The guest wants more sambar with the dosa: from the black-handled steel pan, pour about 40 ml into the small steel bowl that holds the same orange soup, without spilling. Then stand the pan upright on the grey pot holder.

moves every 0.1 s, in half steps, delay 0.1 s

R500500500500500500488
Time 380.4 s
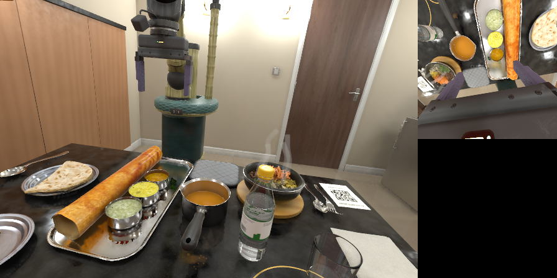C519 R470520381500600501401500515110e460449458

R503504497498500499500
R509512490496500501483
R518528478493500502500
R530544467489500503489
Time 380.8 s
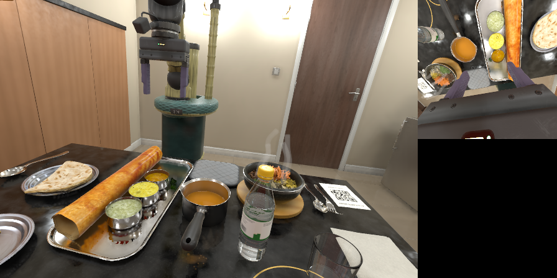C519 R472522380500600499401500515086e461449458

R539560455483500502500
R546572444479502502488
R549578441478502504500
R552578438476500504500
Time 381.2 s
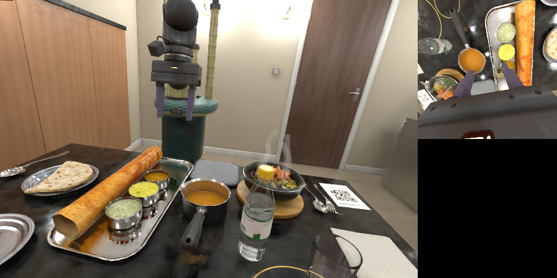C519 R480536369498599486401500516063e466455453

R552578438476500504500
R551578441477502502500
R551584443481502503500
R546586446483500502500
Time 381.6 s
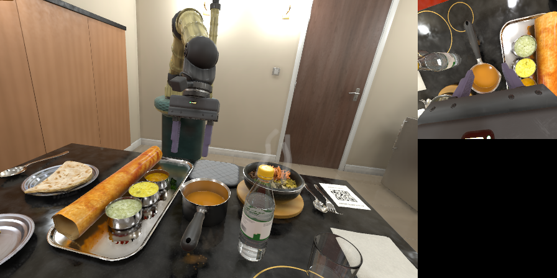C519 R490551358495596472401500516063e476467446

R542584453487500501500
R533574463491500502500
R523558475496500501500
R512538485
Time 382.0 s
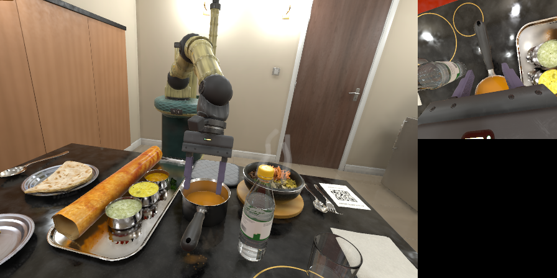C519 R500571347494593464401500517063e484485440

R506518491
R503506497
hold
hold
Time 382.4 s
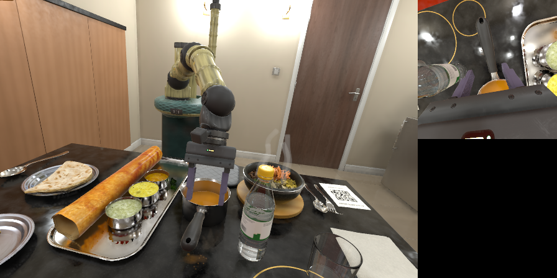C519 R501575345494593463401500517063e485492438

R498508499
R494520498502500501500
R491534495504500499500
R489544493507500498485
R488550492506500500500
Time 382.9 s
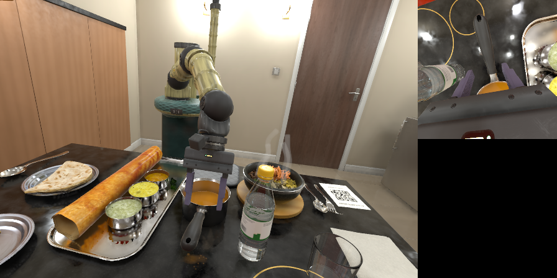C519 R500579345494593465401500517063e484497437

R488550492506500500500
R491538495504500499500
R493524496502500499500
R497510497
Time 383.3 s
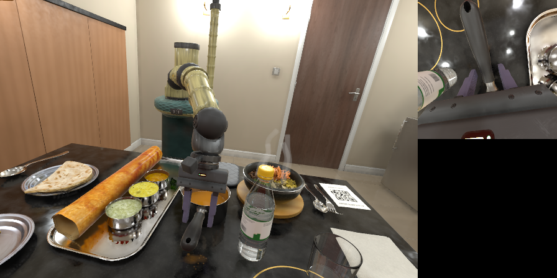C519 R498589343495595469401500517048e482510434

hold
hold
R499498502500500500460
R499500502500500500460
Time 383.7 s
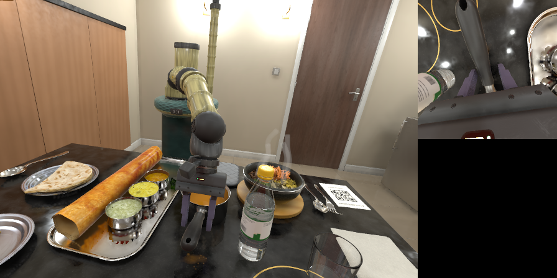C519 R497591343495595470401500517048e482513434

R500500500500500500464
hold
hold
R497500503500504500500
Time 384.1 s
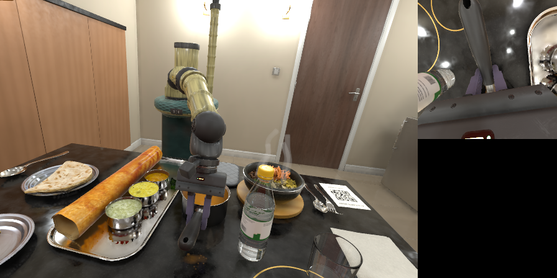C519 R497591343495595470401500517024e482513434

R492500508500508500500
R486500515500514500500
R479500523500522500500
R475500531500528500500
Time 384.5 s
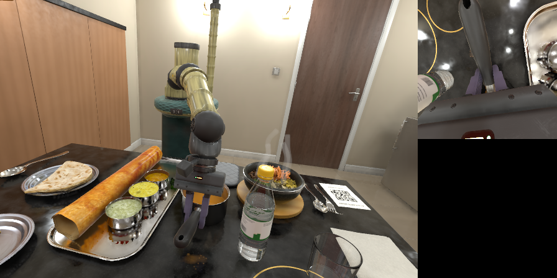C519 R495591345493595470403500523024e482508434

R472500536502530501500
R471500540502532501500
R468500541502532499500
R469500543502532499500
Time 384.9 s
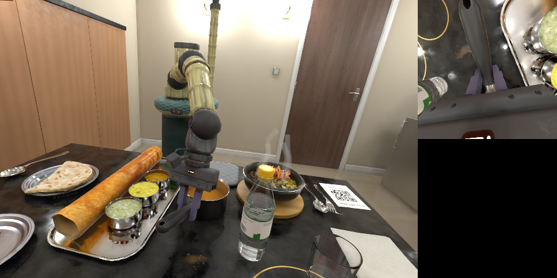C519 R490591351487595471409500542024e484498436

R473500545500532500500
R479500540500528500500
R483500533502522501500
R488500522502514501500
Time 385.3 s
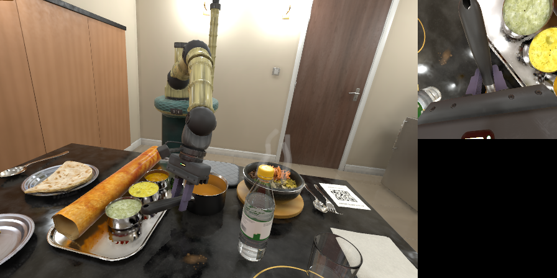C519 R483591361480595476424500564024e487490439

R492500514502508501524
R496500507500504500500
hold
hold
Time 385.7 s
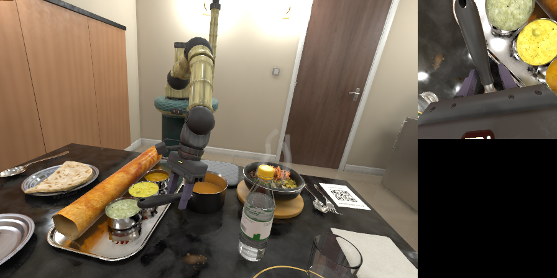C519 R482591364478595478429500570048e488488440

R500500500502500499500
R501502502505500495500
R503502505511500491500
R506502508517500484500
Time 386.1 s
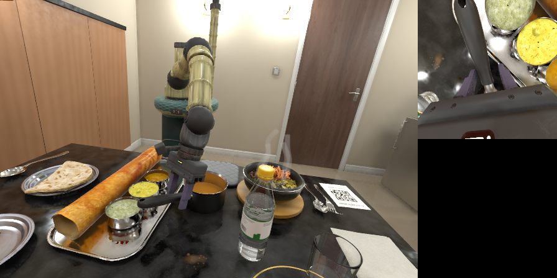C519 R482591364479596480429500571048e487488440

R508502508520500479500
R510504509523500477500
R509504511525500476500
R509504511523500475500
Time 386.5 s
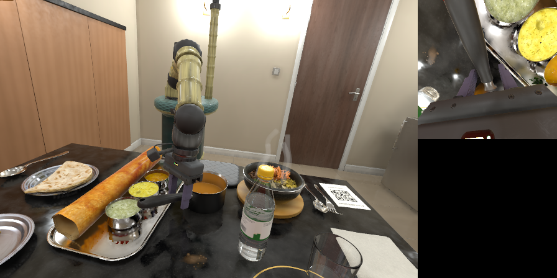C519 R484592366493600494429500571048e477492436

R509502511523500477500
R509502511523500477500
R510502509523500477500
R506500508520500481500
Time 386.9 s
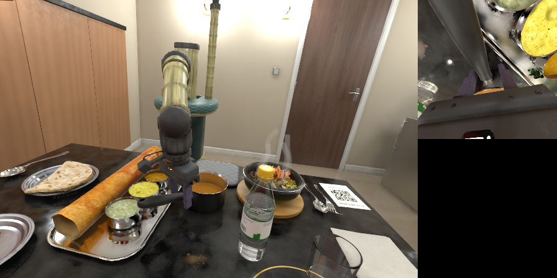C519 R486592368511599512429500571048e469502433

R504500507514500485500
R503500505
hold
hold
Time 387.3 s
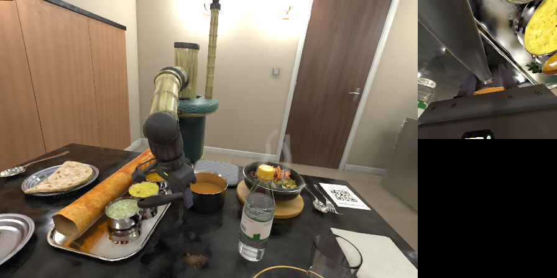C519 R487592370522595522429500571048e466514432

hold
R502506501
R506514502500498500500
R507522504
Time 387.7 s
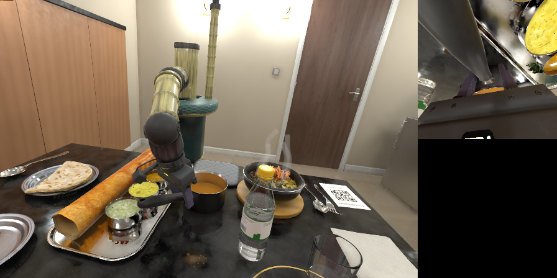C519 R487593370522595522429500570048e466514432

R507526504500498500500
R508522502
R506518502
hold
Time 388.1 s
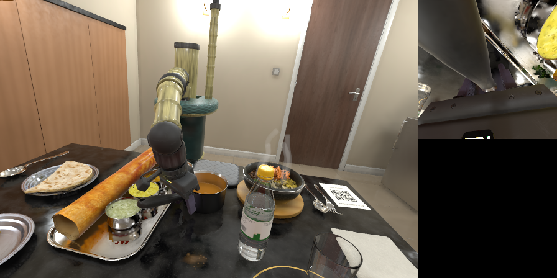C519 R489598370521595522428500569048e467518432

R499502502
hold
R499502502500500500460
R499502502501500498460
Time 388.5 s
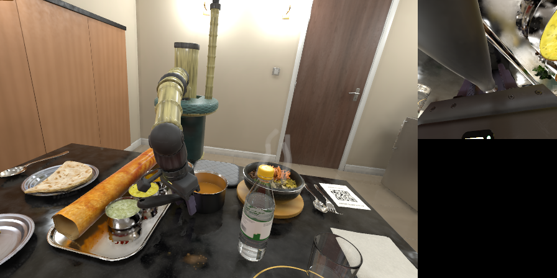C519 R489599370521595522428500569047e467519432

R499502502502500499464
hold
hold
R500496500500500500500
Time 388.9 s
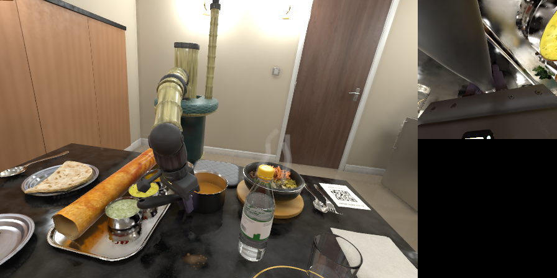C519 R489599370521595522428500569025e467519432

R500488500
R499474502
R501456502
R501440502
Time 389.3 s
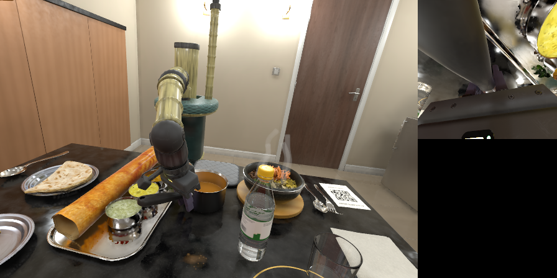C519 R489596370520596522428500569025e467516432

R499432502
R499436502
R499450504
R499466504
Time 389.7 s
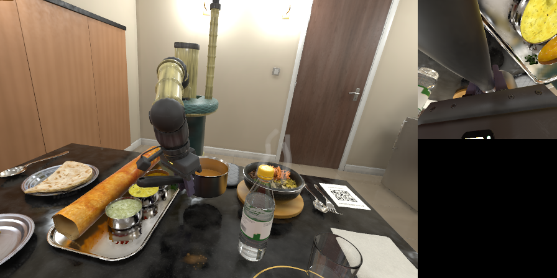C519 R489584370520595522428500569025e467506432

R499478502
R499486502503500497500
hold
hold
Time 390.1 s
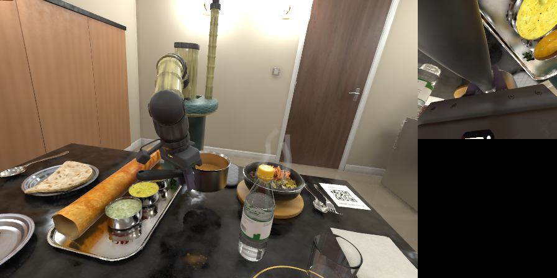C519 R489580370521595522428500569025e467503432

hold
hold
R501494502503500497500
R499494502
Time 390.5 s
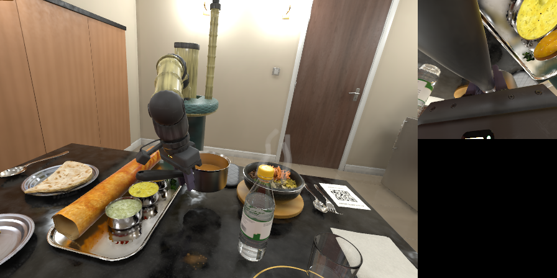C519 R489580370521595522428500569025e467503432

R497494503501498496500
R493492502499494496500
R487492501498490493500
R483492502496486491500
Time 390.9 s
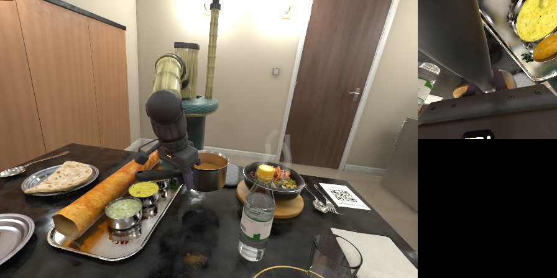C519 R488580370522595522426501568025e466503432

R481490503497482489500
R478488504497480487500
R476490504495480486500
R476488504495482486500
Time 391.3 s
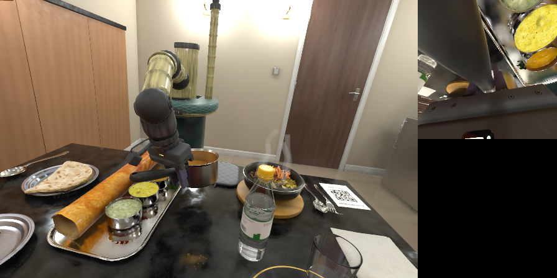C519 R484579370526594521417510555025e461501432

R479488507495482486500
R483490510496484484500
R487490511494486484500
R487490511495486482500
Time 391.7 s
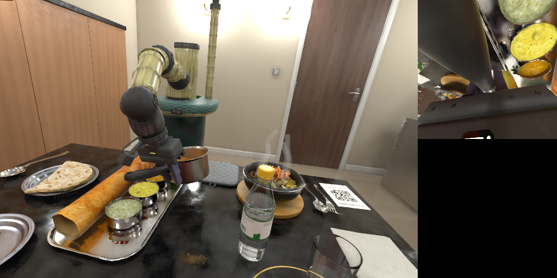C519 R480578371533592520413522543025e455497433

R491490512495486480500
R493492511495488480500
R495492511495490480500
R494492513495492480500
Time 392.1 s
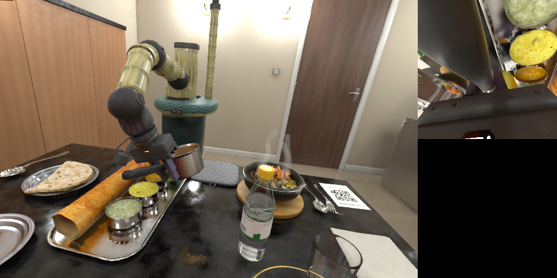C519 R478577373544588518413536533025e447494434

R494492513496492482500
R495492509497494487500
R498494508500496492500
hold
